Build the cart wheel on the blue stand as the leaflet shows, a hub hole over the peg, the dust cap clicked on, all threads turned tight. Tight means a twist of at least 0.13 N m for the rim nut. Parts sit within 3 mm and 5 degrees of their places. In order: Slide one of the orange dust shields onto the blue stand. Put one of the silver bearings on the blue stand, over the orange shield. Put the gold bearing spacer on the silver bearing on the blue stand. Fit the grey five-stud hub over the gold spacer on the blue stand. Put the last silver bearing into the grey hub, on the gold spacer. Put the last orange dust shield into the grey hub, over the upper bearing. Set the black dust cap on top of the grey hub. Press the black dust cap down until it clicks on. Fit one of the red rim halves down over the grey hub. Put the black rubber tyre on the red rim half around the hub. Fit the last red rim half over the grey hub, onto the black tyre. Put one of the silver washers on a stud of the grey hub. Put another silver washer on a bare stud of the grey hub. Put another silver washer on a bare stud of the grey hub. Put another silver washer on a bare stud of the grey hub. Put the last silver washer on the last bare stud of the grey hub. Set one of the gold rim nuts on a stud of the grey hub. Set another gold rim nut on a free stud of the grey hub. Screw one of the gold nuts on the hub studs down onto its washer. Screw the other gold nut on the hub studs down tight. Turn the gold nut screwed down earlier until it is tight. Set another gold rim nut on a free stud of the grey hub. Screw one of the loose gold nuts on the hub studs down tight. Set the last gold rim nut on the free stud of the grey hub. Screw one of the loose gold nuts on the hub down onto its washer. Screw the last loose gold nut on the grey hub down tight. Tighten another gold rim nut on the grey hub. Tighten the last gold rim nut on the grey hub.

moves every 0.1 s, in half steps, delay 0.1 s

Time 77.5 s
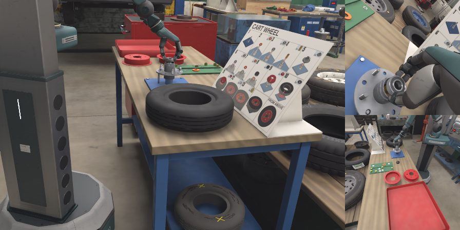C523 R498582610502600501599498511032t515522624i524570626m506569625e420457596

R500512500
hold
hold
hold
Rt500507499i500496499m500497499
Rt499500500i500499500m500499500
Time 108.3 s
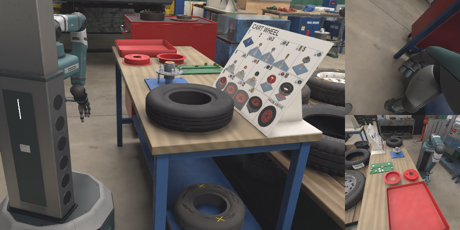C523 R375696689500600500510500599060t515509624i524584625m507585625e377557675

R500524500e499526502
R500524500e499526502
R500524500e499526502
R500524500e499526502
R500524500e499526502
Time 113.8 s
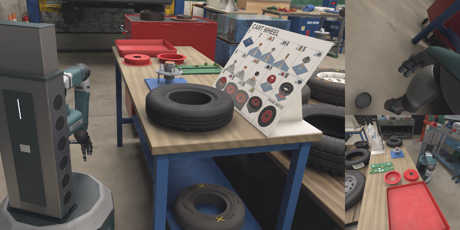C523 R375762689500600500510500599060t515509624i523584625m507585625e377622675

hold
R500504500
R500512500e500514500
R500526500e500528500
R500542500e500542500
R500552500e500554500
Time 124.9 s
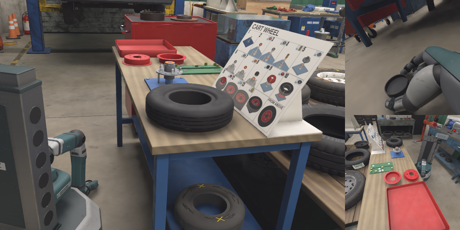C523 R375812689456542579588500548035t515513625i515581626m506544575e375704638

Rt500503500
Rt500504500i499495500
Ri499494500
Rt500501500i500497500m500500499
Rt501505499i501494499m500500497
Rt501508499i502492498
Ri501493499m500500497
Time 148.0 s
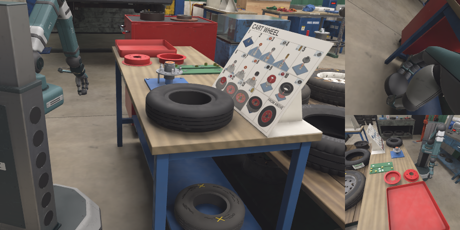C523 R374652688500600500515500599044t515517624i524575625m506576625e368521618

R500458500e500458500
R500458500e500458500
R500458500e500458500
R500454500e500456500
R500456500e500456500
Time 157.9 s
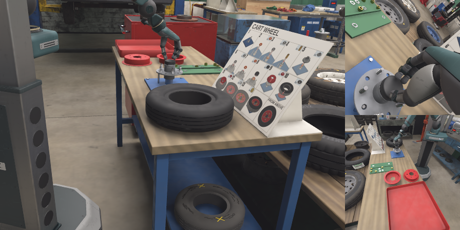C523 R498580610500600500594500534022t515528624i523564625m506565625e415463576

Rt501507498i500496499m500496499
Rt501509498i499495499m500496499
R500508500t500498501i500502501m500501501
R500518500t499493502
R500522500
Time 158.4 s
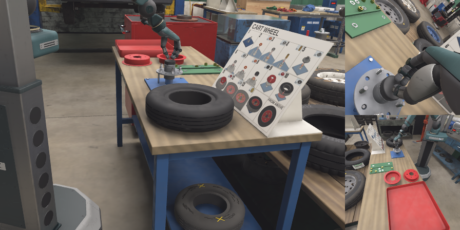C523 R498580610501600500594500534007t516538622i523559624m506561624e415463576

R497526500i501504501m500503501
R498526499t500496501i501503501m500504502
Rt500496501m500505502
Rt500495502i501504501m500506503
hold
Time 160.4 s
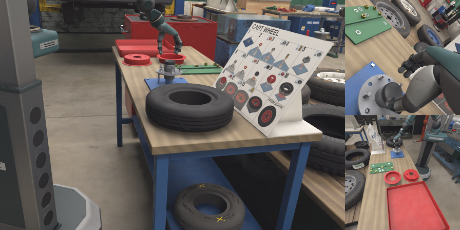C523 R494575617502600501592498538060t515510624i523584626m506585625e411460579

R443522598502478494500
R442520600504478493500
R442520600505478494500
R442520600504478495500
R442520600504478495500
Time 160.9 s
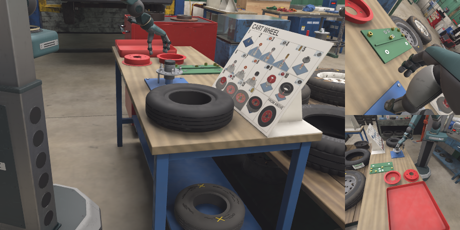C523 R480581641507600504583492555061t515509624i523585626m506585625e408463590

R442518600505478494500
R440520598507480495500
R442520600507480495500
R442520600505480497500
R442520600505480497500
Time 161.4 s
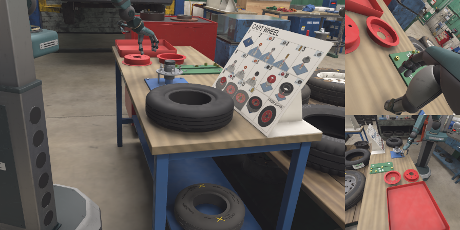C523 R467586666511599510571486569061t515509624i523585626m506585625e405468602

R440520598507480495500
R442520597507482495500
R442520597507482495500
R444520597507482495500
R445518592505484497500
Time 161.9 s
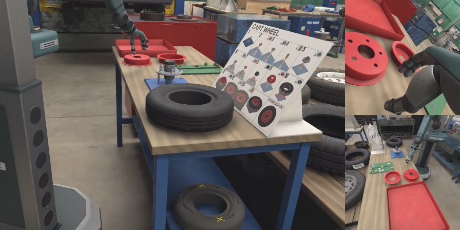C523 R453591691512598516557480579061t515509624i523585626m506585625e400477615

R450516583505486497500
R462512562504490498500
R474508541504494498500
R486502520
hold
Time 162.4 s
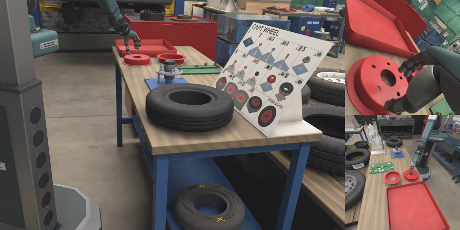C523 R444594708512597521549476584061t515509624i523585626m506585625e397483621

R499500502500500500500
hold
hold
R500522497
R500544497
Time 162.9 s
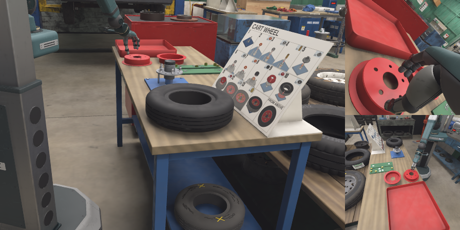C523 R443595708512597521549476584062t515509624i523585626m506585625e397484622

R500556497
R498552499
R498544499
R500532500
R500518500
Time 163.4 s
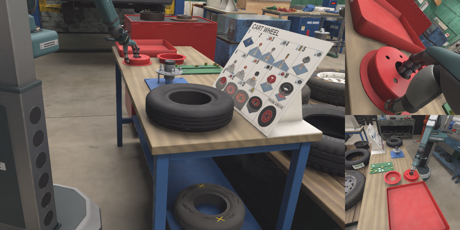C523 R443607708512597521549476584062t515509624i523585626m506585625e399493625

hold
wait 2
Rt500506500i500497500m500495500
hold
Rt500506500i500496500m500495500
Rt500504500i500496500m500495500
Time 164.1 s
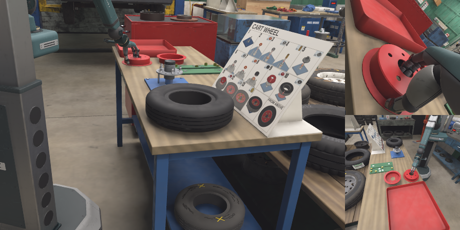C523 R443608708512597521549476584053t515514624i523582626m506581625e399493625

Rt500504500i500496500m500499500
Rt500499500i500500499
Rt501508499i500497499m500496499
Rt501517498i500493499m500491498
Rt502523496i499489499m500489497
hold
Rt502522495i500488498m499488497
Ri500488499
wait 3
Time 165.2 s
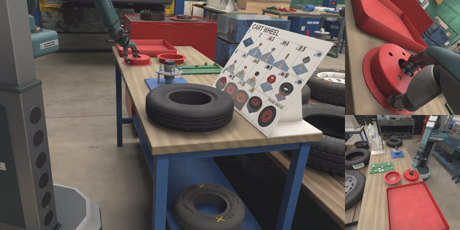C523 R443609708512597520549477584046t515517624i523578625m506577625e399494625

hold
R503494500
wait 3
R500474500
R500452500
R500432500
R499418494
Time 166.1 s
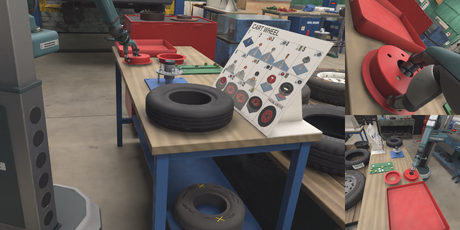C523 R443603708512597520549477584047t515516624i523578626m506577625e398488623

R505424484504502498500
R514436467504504498500
R525450441501508498500
R536450418501512498500
R541454402503516500500
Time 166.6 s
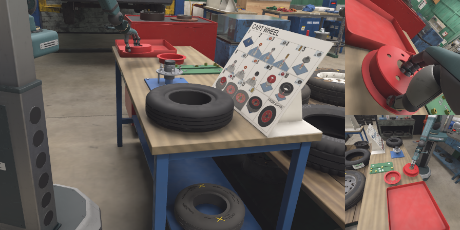C523 R447588699513597519552477582047t515516624i523578626m506577625e397474614

R544458399503518500500
R545464397501518498500
R546468396501518498500
R545468395501518498500
R545470395501520498500
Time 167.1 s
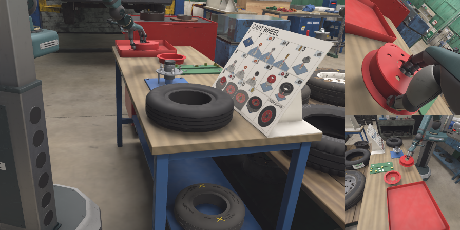C523 R457580674515597518565477573047t515516624i523578626m506577625e399463600

R545472395501520498500
R547474394500520497500
R549476393500522497500
R547478391501522498500
R547480391501524498500
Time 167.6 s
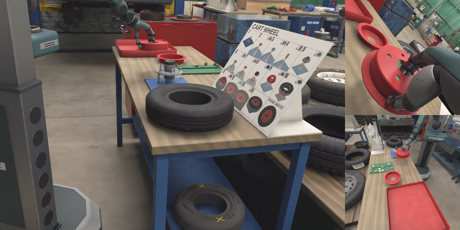C523 R469574647518597514577478560047t515516624i523578626m506577625e400456587

R546482393500522497500
R546484393500524497500
R547488391500524497500
R546490396501524496500
R543494403500522497500
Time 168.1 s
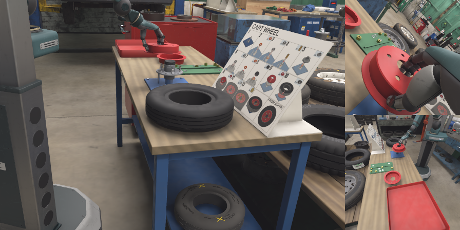C523 R480572620520598510587478543047t515516624i523578626m506577625e402453577

R532496423500518497500
R522496448500512497500
R510496472
hold
hold
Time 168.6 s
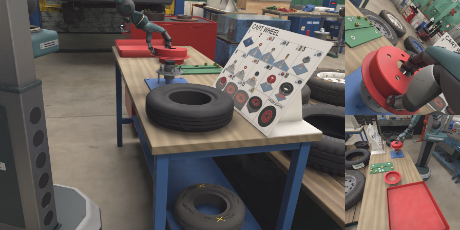C523 R486572606520598507592478533047t515516624i523578626m506577625e404453573

R498494499501500496500
hold
hold
hold
R500494500502500494500
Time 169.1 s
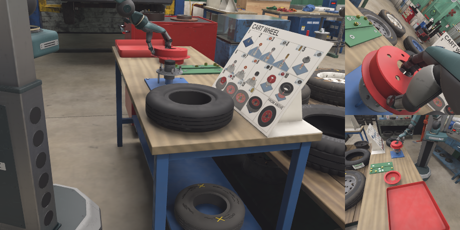C523 R486572606521598507592478533047t515516624i523578626m506577625e404453573

R500498500503502497500
R500506500503504505500
R499512502501506511500
R499514502503506513500
R499514502503506513500
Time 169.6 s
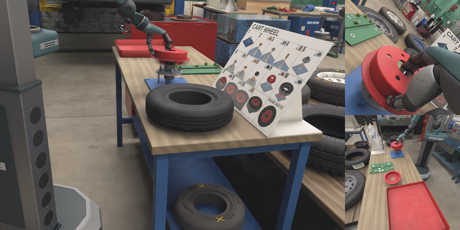C523 R486574606517598508593482531047t515516624i523578626m506577625e406454573

R500516500501506511500
R500516500502504507500
R500516500
R498512499
hold
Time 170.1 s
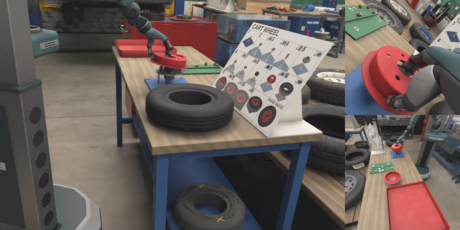C523 R486581607507599508596491527047t515516624i523578626m506577625e410458575

hold
Rt501523496i500489498
hold
hold
hold
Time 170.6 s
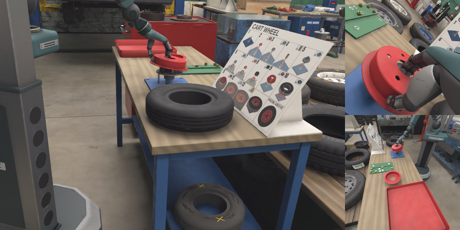C523 R486581607507599508596491527047t515516624i523578626m506577625e410458575

R500496497
hold
hold
hold
R498498499500500500500t501518497i500492499m499492498
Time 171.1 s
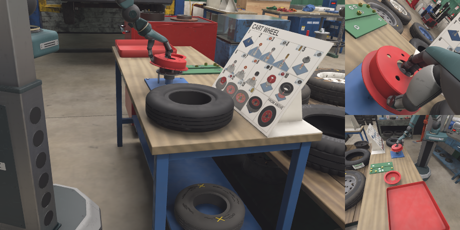C523 R486582607507599508596491527047t515516624i523578625m506577625e410458575

Rt500506500i500497500m500497500
Rt500499500i500501500m500501500
Rt500497500i500503500m500503500
Rt500498500i500504500m500503500
Ri500502500m500503500
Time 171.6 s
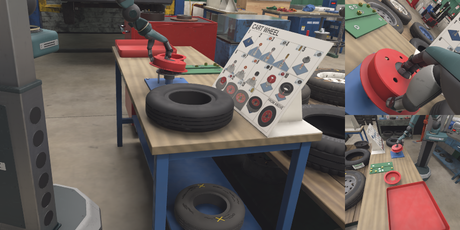C523 R486581607507599508596491527051t514514624i523580626m507579626e410458575

Rt501499500
Ri501499500
R500496500
R500480500
R500462500
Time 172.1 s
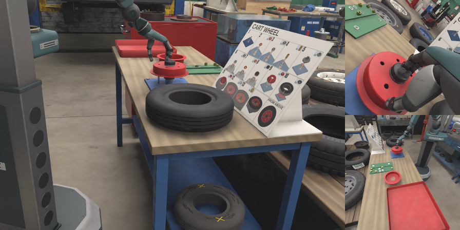C523 R486580606507599508596491527055t515512624i524581626m507582626e409457574

R497452500
R497456500
R500472500
hold
hold
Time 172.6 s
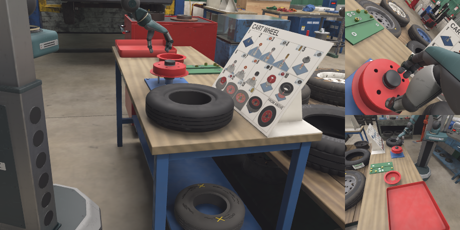C523 R486571606507599508596491527055t515512624i524581626m507582626e404453572

hold
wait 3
R502502501
hold
hold
hold
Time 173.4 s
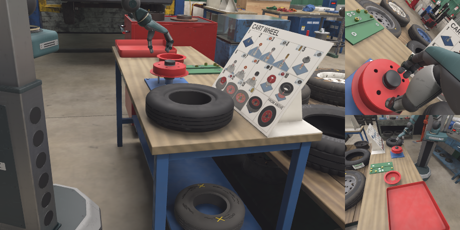C523 R486572607507599508596491527055t515512624i524581626m507582626e404453572

R520508491499500494500
R545518483499500489500
R567528475497502485500
R574534473497502482500
R555542477
R529548487498500493500
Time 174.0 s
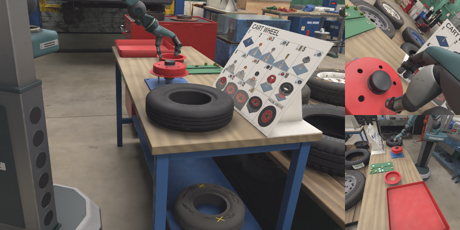C523 R498577602517598507595482526055t515512624i524581626m507582626e413459572

R509542495
R503528497500500497500
R505514497
R510506498
R513502497
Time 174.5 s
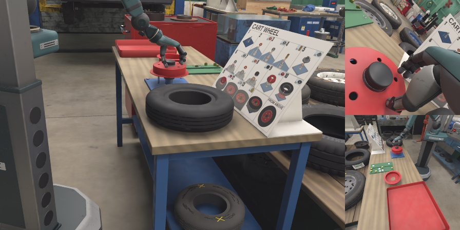C523 R503585600520598506594479526054t516513624i524581626m507582626e420466573

R515502497500502500500
R517502498t498501500
R517502501
R517502501t497504500
R517502501t497505500
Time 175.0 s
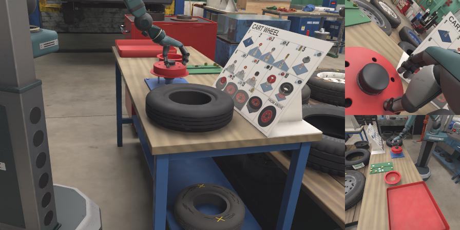C523 R505585600520598505595480525058t517509624i524581626m507582626e421467573

R517502501t496507500
R517504504t496508500
R519504505t496509500
R519504505t496511500
R518504507t496512499
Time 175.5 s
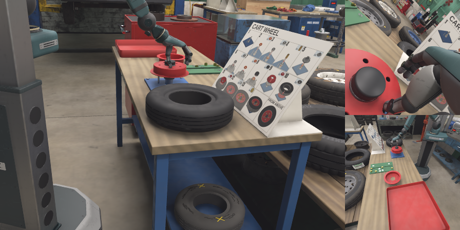C523 R509585601519598505595480525060t516506624i524581626m507582626e422469573

R518504507t497513499
R513504506t497514499
Rt498515499
Rt498515499
Rt498515499
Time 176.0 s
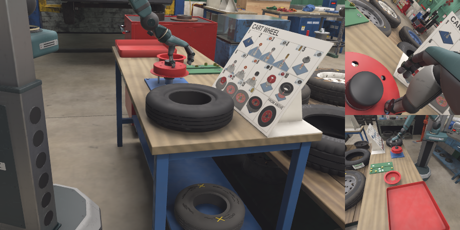C523 R511585602519598505595480525052t513514624i524581626m507582626e423470574

Rt501498501
Rt502492501
R499498502t502491501
R499498502
Rt501497500
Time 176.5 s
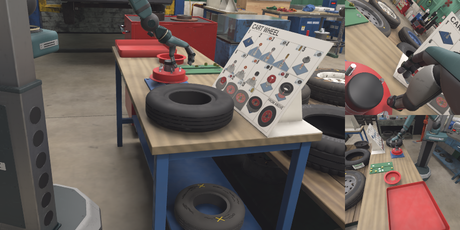C523 R512585602520598506594479526052t514514624i524581626m507582626e423470574

hold
hold
hold
R500478500
R496456502
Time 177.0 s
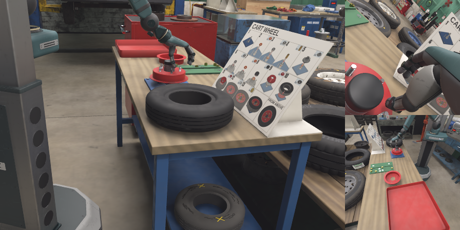C523 R512584602520598506594479526054t515513624i524581626m507582626e422469574

R474452510498498506500
R449464518496494515500
R432474527492492522500
R425480529493490525500
R434486527494492521500
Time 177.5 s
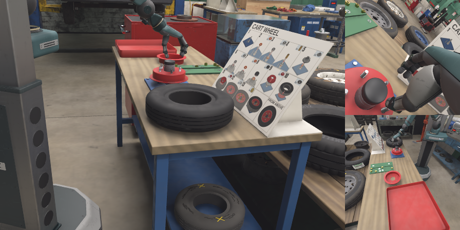C523 R499575606507600502595492531054t515513624i524581626m507582626e412460574

R454492519496494515500
R476496511496496507500
hold
hold
hold
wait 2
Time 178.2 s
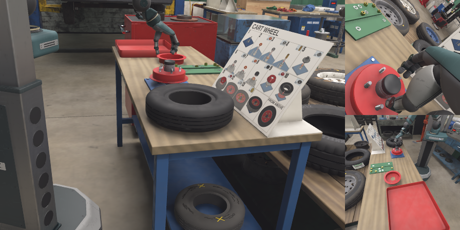C523 R492574609501600500594499534054t515513624i524581626m507582626e409457575

R500502500
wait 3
Rt500498500i500503499m500500499
Rt500487501i500516498m500508499
Rt500470496i499530493m499523496
Rt500459486i497539486m498535490
